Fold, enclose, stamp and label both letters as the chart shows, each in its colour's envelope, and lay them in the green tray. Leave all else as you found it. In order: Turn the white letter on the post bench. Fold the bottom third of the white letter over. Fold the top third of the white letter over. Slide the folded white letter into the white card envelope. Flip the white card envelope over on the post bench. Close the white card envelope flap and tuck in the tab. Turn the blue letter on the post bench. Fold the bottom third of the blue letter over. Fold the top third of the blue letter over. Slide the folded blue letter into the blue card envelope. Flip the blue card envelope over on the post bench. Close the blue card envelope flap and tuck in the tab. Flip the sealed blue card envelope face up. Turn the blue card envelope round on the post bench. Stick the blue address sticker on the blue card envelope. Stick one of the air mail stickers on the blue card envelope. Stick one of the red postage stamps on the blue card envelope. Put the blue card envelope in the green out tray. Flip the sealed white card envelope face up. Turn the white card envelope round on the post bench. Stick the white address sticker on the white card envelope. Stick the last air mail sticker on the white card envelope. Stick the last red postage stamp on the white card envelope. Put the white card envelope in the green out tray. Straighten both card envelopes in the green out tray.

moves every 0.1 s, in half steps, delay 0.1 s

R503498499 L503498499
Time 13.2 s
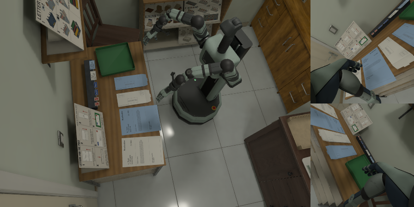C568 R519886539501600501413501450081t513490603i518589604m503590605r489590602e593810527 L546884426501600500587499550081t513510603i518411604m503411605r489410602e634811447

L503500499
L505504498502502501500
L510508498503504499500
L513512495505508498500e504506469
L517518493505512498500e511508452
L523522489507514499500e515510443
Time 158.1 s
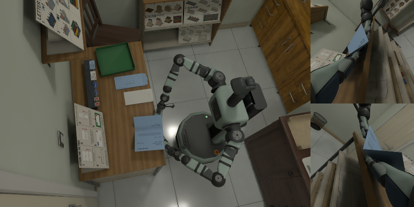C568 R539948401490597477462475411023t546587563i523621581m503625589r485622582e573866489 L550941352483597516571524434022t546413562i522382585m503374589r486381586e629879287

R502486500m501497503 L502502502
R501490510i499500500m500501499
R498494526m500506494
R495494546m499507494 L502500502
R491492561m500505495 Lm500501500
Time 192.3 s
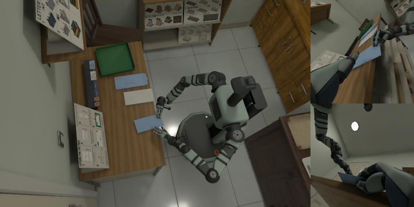C568 R542941405478505403499400495000t513536604i520546605m505546604r492534550e594929480 L551931364478596516577527442022t546413562i522379581m504377591r485379582e627875289

R540468518500502500500m500495498r500501498 L535440430503488505500
R556470531498502500500 L535438428503488505500
R569478543498504500500e524472568 L535440428502488502500
R576488550498504502500e541482567 L535442430502488502500
R579492556496504501500r500501499e546484561 L532444434503490505500
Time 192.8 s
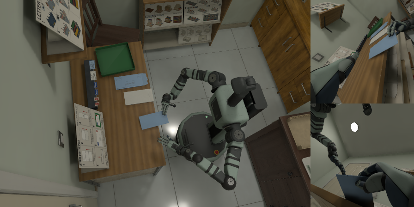C568 R553935410476505403499400495000t513536604i520546605m505546605r492535547e596921496 L558916347473595516582531451025t546413562i522379581m504372586r485379582e645871282

R579494556496504501500e548486556 L531450442503490505500
R581494554496504501500e551484552 L523460453502492502500
R579494554496504501500e555484549 L515474470500496500500
R573494551496504501500e556484543 L506486485500498500500
R566494546e553486536
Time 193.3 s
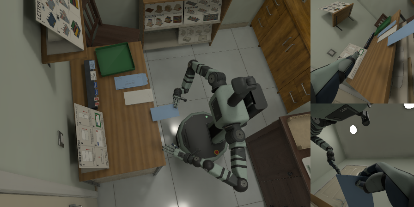C568 R574933425471502404499400498000t513536604i520546605m505546605r492536547e610916512 L565905332469594515584534458025t546413562i522379581m504371586r485379582e660871280

R551496536498502502500e543488527
R535498523 L502500502
R519498511
hold
hold
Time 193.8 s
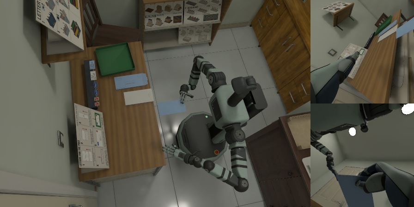C568 R586932434469500405500400500000t513536604i520546605m505546605r492536547e619913518 L565904332469594515585534459025t546413562i522379581m504371586r485379582e661871280

hold
hold
hold
R502500502
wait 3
B500498500
B499493500
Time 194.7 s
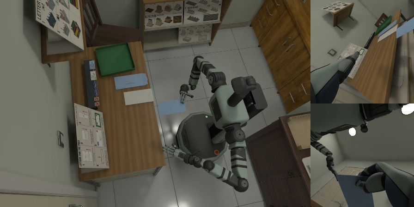C568 R586932434470500405500400500000t513536604i520546605m505546605r492536547e619913518 L565904332469594515585534459025t546413562i522379581m504371586r485379582e660871280

B499485500
B498477500
B497470501
B497463501
B497456501
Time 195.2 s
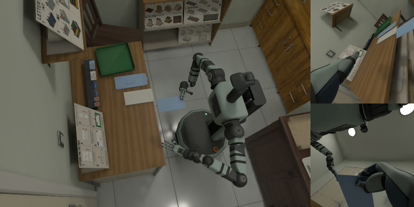C568 R585932445470500405500400500000t513536604i520546605m505546605r492536547e618913532 L564904343469594515585534459025t546413562i522379581m504371586r485379582e659871294

B496450500
B495445500
B494440501
B494436501
B494434501
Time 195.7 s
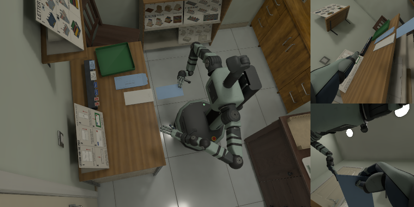C568 R581932474470500405500400500000t513536604i520546605m505546605r492536547e613913562 L560904372469594515585534459025t546413562i522379581m504371586r485379582e656871325

B494431501
B494430501
B494429501
B494429501
B495431501
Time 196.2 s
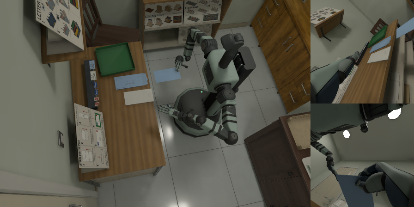C568 R576932512470500405500400500000t513536604i520546605m505546605r492536547e608913600 L556904410469594515585534460025t546413562i522379581m504371586r485379582e651871363

B495434501
Rt501510496m500494497r500501500 B494436501
B494440501
B495444500
B496450500
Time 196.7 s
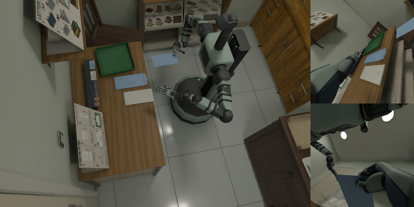C568 R572932547471500404500400500000t513536604i520546605m506546605r492537547e603913634 L551904444469594515585534460025t546413562i522379581m504371586r485379582e647871397

B496456501
B497462501
B498469500
B498477500
B498484500
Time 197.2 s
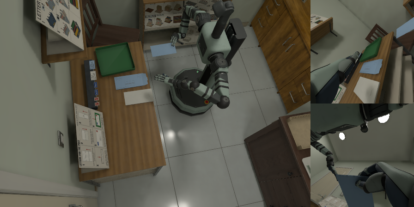C568 R569932567471500404500400500000t513536604i520546605m506546605r492537547e601913651 L549904464469594514585534460025t546413562i522379581m504371586r485379582e645871413

B499492500
hold
hold
L486508498
L469516501498502498500
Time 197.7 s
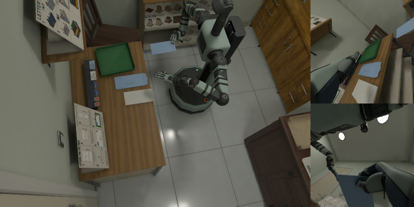C568 R568932570471500404500400500000t513536604i520546605m506546605r492537547e600913655 L548904468469594515585534460025t546413562i522379581m504371586r485379582e644871418

L449526500497504495500
L434534497497506495500
L424540496497506495500
L422542496497506495500
L421542498497506495500
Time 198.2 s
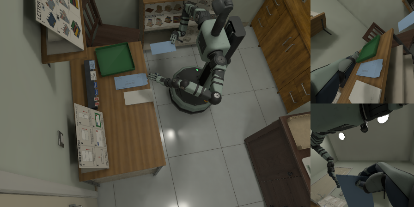C568 R568932570471500404500400500000t513536604i520546605m506546605r492537547e600913655 L531913467474596514584529455025t546413562i522379581m504371586r485379582e625870420

L419542497497506495500
L419540497497506495500e418512533
L421542497497506495500e416516543
L423546498496506497500e419518548
L428550496496504497500
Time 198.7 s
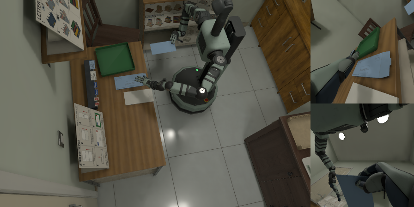C568 R568932570471500404500400500000t513536604i520546605m506546605r492537547e600913655 L511924467480597513583524450025t546413562i522379581m504371586r485379582e606872428

L440554496498502498500
L452554496498502498500
L468542499498502500500
L480528501
L492514499
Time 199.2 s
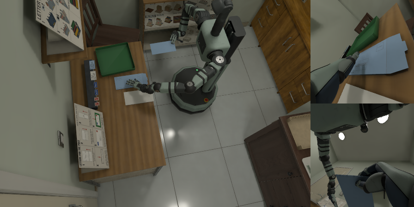C568 R568932570471500404500400500000t513536604i520546605m506546605r492537547e600913655 L495939467483598512582521446025t546413562i522379581m504371586r485379582e589878443

hold
hold
hold
Rt501509497m499493497 L502510502
L501522504
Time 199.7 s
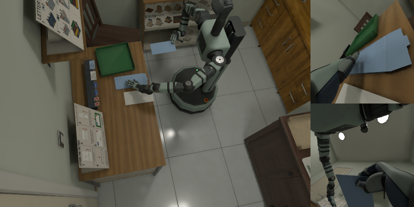C568 R568932570471500404500400500000t513536604i520546605m506546605r492537547e600913655 L494941467482598512582521447025t546413562i522379581m504371586r485379582e588879443

L503530507
L505530507
L515524506
L529522507
L543520509m501502503
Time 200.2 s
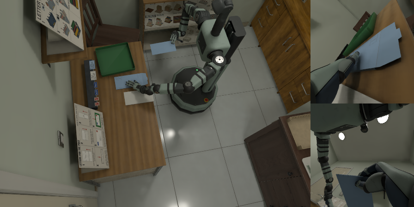C568 R568932570471500404500400500000t513535604i520545605m505545605r492537547e600913655 L496946468480597512582523447028t546413562i522377579m502368581r484376579e590882442

L557516509i501503503r501501502e538506464
L564514508m502504505
L565512508i501504505m502506507r501503504
L563512510497502493500i502503504m502507508r501505506
L561512510i502503504m503506507
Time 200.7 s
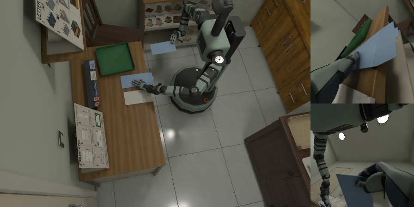C568 R568932570471500404500400500000t513535604i520545605m505545605r492537547e600913655 L510946471479597513582524448028t546413562i522377578m503367581r484376579e602882431

L558508507i502505506m503506507r502505506
Rt501510496i499494498m499495497 L552504506i501505506m503506508
L534490503i501506507m502506508r501505506
L516474501m501507508
L513458494500502500500i500504504m501507507r500503503
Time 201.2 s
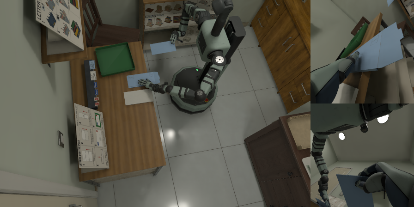C568 R568932570471500404500400500000t513535604i520545606m504545604r492537547e600914655 L519944472481598512582522447023t546413562i524382584m505372587r486380584e609879427

L522448487503502509500i499499499m500503503r499499499e535490481
L547448473507502517500i499497497m499497497r499498497e570500469
L565452460512504526500i499496496m499495495r499497497
L574454453513506532500m499496496
L572454455513506532500r500499499
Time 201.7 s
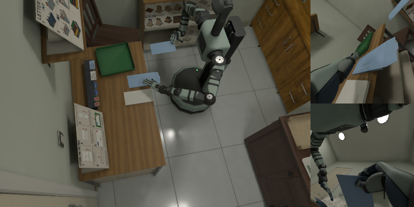C568 R568932570471500404500400500000t513535604i520545606m504545604r492537547e600913655 L529932465467592519576538447024t546413562i523380582m504372587r485378582e624878420

Rm500496498 L569458459513506531500
L563464463512504528500r500500499
L547472473509502522500r500500499
L529482482506502513500
L513492492503502507500
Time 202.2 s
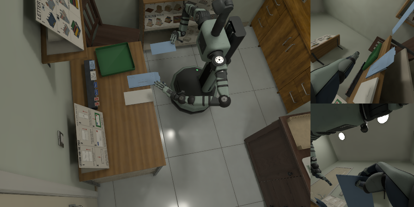C568 R568932570471500404500400500000t513535604i520545606m504545605r492537547e600913655 L545921455446578530561561450025t546413562i522379581m504371586r485379581e651877418

hold
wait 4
L502498502
hold
L502498502
hold
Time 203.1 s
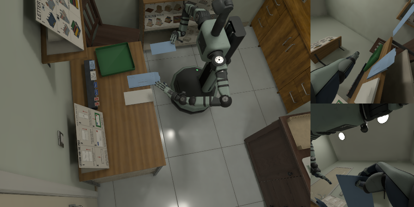C568 R568932570471500404500400500000t513535604i520545606m504545605r492537547e600913655 L545921455445578530560562450025t546413562i522379581m504371586r485378581e652877418

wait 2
Lt509507504i499504505m500502502r500500501
Lt519528518i498512512m500508508r501505505
Lt512553532i496524519m499521515r502511511
Lt484573539i496525518m499532516r504523517
Lt452575527i497517511m500531512r503523515
Lt457551513i499511506m500520505r502520510
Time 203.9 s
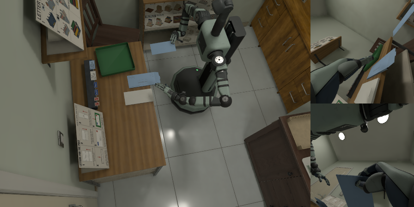C568 R568932570471500404500400500000t513535604i520545606m504545605r492537547e600913655 L545921455445578530560562450050t561457592i519399599m503391600r487389592e652877418

Lt469528500r501512505
Lt488512497
L502502502502500502500t493500500i500503501m500502500r500504501
L502514512506502513500t496494501i500504501m500505500r500506500
L504528525510506526500t498489501i500507501m500509500r500509500
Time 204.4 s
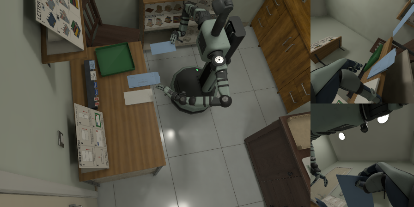C568 R568932570471500404500400500000t513535604i520545606m504545605r492537547e600913655 L545921456444576531559564451081t514508604i518413605m503411605r489411602e651878418

L506544535514508541500t499489500i500508500m500511500r500510500
L507558544518508552500t500491499i500507499m500511500r500511500
L506564550519508556500t500492499i500504498m500511500r500511500
L504560553520508554500t500491500i500504499m500511500r500511500e413622539
L492546551518506541500t500490500i500506500m500512500r500511500
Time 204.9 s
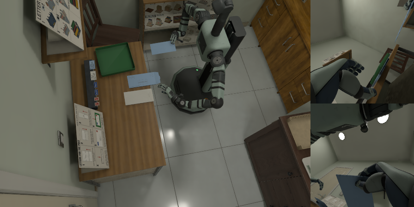C568 R568932570471500404500400500000t513535604i520545606m504545605r492537547e600913655 L545934466422542546524589460055t513493604i518425605m503427605r489427602e633897422

L476530547512502528500t500495500i500509500m500511500r500511500
L463512539t500497500i500511500m500505500r500505500
L458504532501500504500t500497500i500507500m500504500r500504500
L457498528i500505500
L457498528t500496500i500503500
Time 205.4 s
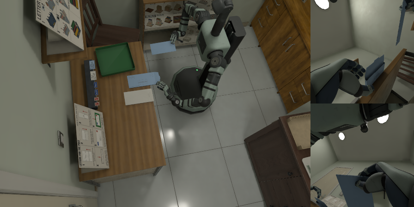C568 R568932570471500404500400500000t513535604i520545606m504545605r492537547e600913655 L538939476417524550507594467036t513486605i518436606m503438605r489437602e623910430

L464498523t500494499i500505499m500502499
L473498518t500499500i500501500m499500500
L486498510m500499500
Lt500501500m500499500
hold
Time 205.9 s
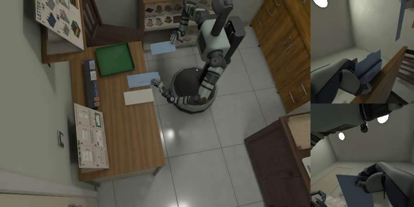C568 R568932570471500404500400500000t513535604i520545606m504545605r492537547e600913655 L529939482417524550507594467030t513482604i518439605m503439605r489439602e617912434

hold
Rt500509497i498493497
hold
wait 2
Lt500497500i500504500m500503500r500504500
Lt500496500i500506500m500504500r500506500
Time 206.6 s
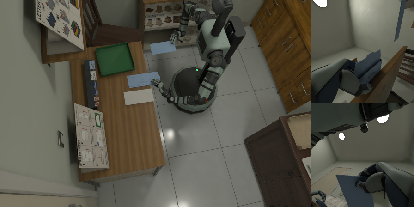C568 R568932570471500404500400500000t512535604i519545605m504545605r492537547e600913655 L529939482417524550507594467030t513482604i518439605m503439605r489439602e617912434

Lm500504500
Lt500496500i500506500m500504500r500506500
Li500506499m500504500r500506500
Lt500497500i500506499m500504500r500506500
Lt499497500i500506500m500504500r500506500
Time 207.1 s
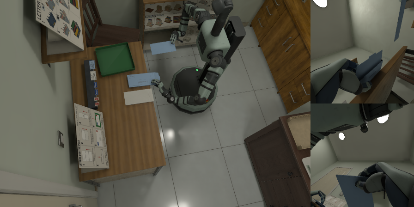C568 R568932570471500404500400500000t512535604i519545605m504545605r492537547e600913655 L529939482417524550507594467018t513477604i518447605m503445605r489447603e617912434

Lt499497500m500504500r500506500
Lt500496500i500504500m500504500r500506500
Lt500496500i500501500m500504500r500506500
Lt500501500m500504500
Lm500505500r500502499
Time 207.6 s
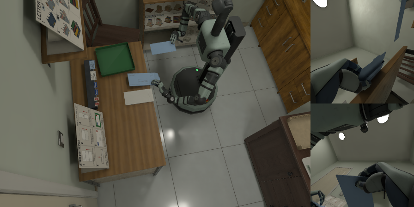C568 R568932570471500404500400500000t512535604i519545605m504545605r492537547e600913655 L529939482417524550507594467009t513473604i518452606m503451605r489456603e617912434

Lm500505500
Lm500505500
Lt501493498i500504498m500500499
Lt502483495i499510497m500502498r501502499
Lt503475490i499514494m501505496r501503499
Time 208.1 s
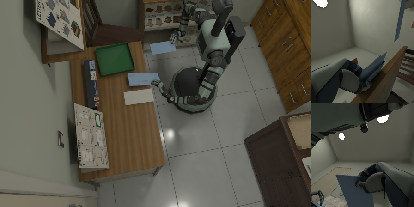C568 R568932570471500404500400500000t512535604i519545605m504545605r492537547e600913655 L529939482417524550507594467008t513474604i518453605m503454605r489457602e617912434

Lt502477491i499515494m501507496r501504498
Li499516493m501508496
hold
hold
Li503516493
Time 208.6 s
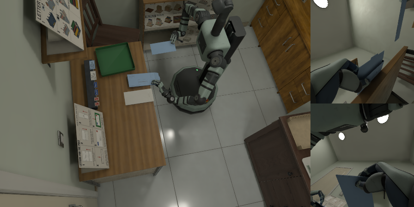C568 R568932570471500404500400500000t512535604i519545605m504545605r492537547e600913655 L529938482417523550507594467003t513469603i514453605m504454605r490458602e617912434

hold
L502494498
L502476500
L500456500490500496500t500480492r500501500
L498442502475500494500
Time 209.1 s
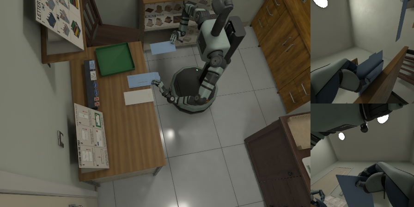C568 R568932570471500404500400500000t512535604i519545605m504545605r492537547e600913655 L529935482417525550508594466002t514469603i515454605m504455604r490459601e618907430

L499440504461500492500
L499448508455500489500e531410460
L498458510451500488500
L500464510449502488500
L498468512449502488500
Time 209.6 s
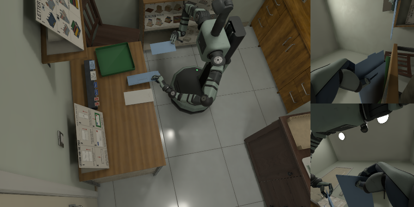C568 R568932570471500404500400500000t512535604i519545605m504545605r492537547e600913655 L529923483420548535515573433002t514469603i515453605m504455604r490458602e624883421

L498472514448500486500
L497476516446500485500
L499480516449502488500
L499486518452502486500t499481491i501517492r500502499
L497488518448500486500
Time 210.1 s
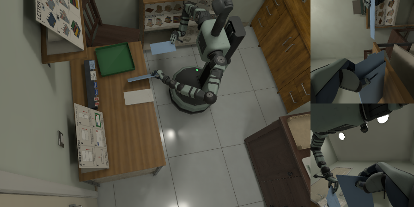C568 R568932570471500404500400500000t512535604i519545605m504545605r492537547e600913655 L528918486425566510519535409002t514469603i515453605m504455604r490458602e623872421

L497492520446500483500e443442529
L497494520450502482500
L497500518452502482500t499481492i500516493
L497504516450502482500
L499508518451504480500
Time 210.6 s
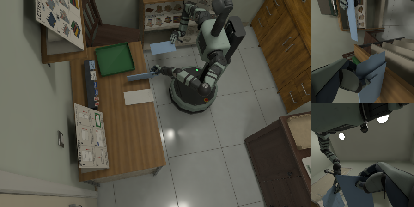C568 R568932570471500404500400500000t512535604i519545605m504545605r492537547e600913655 L527917489435572477519486403002t513469603i516454605m504455604r489459602e608856430

L499510518451504478500i501517492r500501500
L499512518451504478500
L499516516453504478500
L500524514453506478500t498480491i499514493e438484606
L500530512451508478500i498512494r501503499e441500612
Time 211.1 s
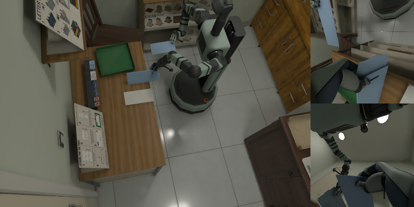C568 R568932571471500404500400500000t512535604i519545605m504545605r492537547e600913655 L527921493448564443507437423002t513470604i519455605m504456604r489458602e587841460

L500540512447510475500e444512623
L500548512447512475500t499479491i496510495e449528630
L502550511456510481500t500480492i498513494e460542609
L503548507472506487500i499515493
L504542501487502494500
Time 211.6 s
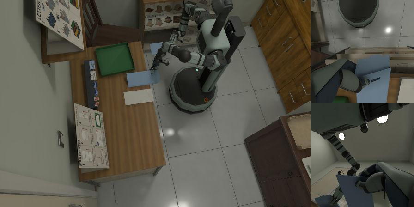C568 R568932571471500404500400500000t512535604i519545605m504545605r492537547e600913655 L526931495452544424488411456002t512469603i517454605m504455605r489457603e577846485

L503534496t500482492i498514494r501506497
L503524496500500500500t500481492i496511495
hold
Lt502481493i498512495r502510496
Li499513494
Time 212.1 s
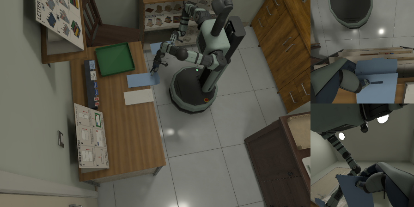C568 R568932571471500404500400500000t512535604i519545605m504545605r492537547e600913655 L526938495453540422485409462002t511469603i518455605m504454605r488454604e574852491

hold
Lt501490497i499506497m500504498r501505498
Lt500499500i500499500m500499500r500499500
Lt500500499
Lt500501500i500499500m500499500r500499499
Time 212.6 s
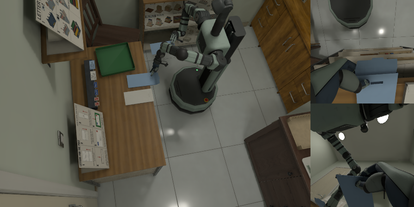C568 R568932571471500404500400500000t512535604i519545605m504545605r492537547e600913655 L526938495453540422485409462004t510471603i518454605m504453606r488453605e574852491

Li500499500
Lt500501500m500499500r500499499
Lt500504500i500495500m500495500r500495500
Lt501509500i500490500m500490500r501493499
Lt502513501i500487500m500488500r501485499
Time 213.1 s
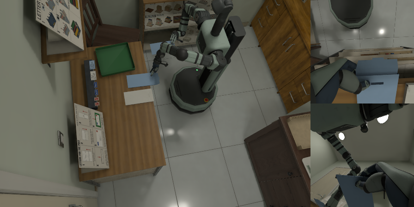C568 R568932571471500404500400500000t512535604i519545605m504545605r492537547e600913655 L526939495453541422485409462009t510473603i518452605m504452606r488451604e574852491

Lt502509501i500489500m499490500r501489499
Lt501504501r501493499
Lt501500500
hold
hold
hold
